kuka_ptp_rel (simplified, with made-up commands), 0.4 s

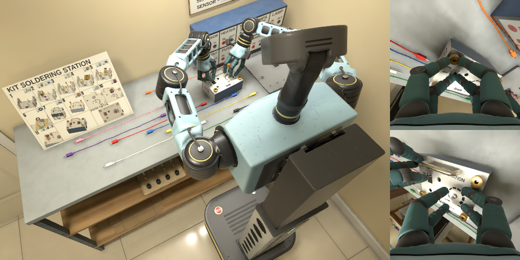R joints 74 39 -77 73 107 -81 103, 530 -141 93, -14 48 -87, 25 -83 -50, 23, tips 19 -19 131, 19 19 131, -19 19 131, -19 -19 131. L joints 94 -1 -109 50 -65 73 -7, 548 -35 91, -6 -16 -98, 61 -79 9, 12, tips 18 13 131, 19 -15 130, -19 -5 130, -19 7 130. Torso joints 666. Base. Camera -211 353 963, 51 -20 -84, -43 -90 -5

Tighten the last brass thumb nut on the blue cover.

R: PTP_REL {A1 0.00, A2 -0.09, A3 -0.01, A4 -0.18, A5 0.01, A6 -0.03, A7 -0.09}
R: GRIP(42.2)
L: PTP_REL {A1 -1.00, A2 0.15, A3 2.14, A4 -0.22, A5 -4.79, A6 3.97, A7 -45.12}
L: GRIP(0.0)
L: SET_thumb({thumb_x -0.1, thumb_y 3.3, thumb_z 2.3})
L: SET_index({index_x 0.0, index_y -4.0, index_z 1.8})
L: SET_middle({middle_x 0.0, middle_y -3.9, middle_z 2.9})
L: SET_ring({ring_x 0.0, ring_y 3.5, ring_z 2.4})
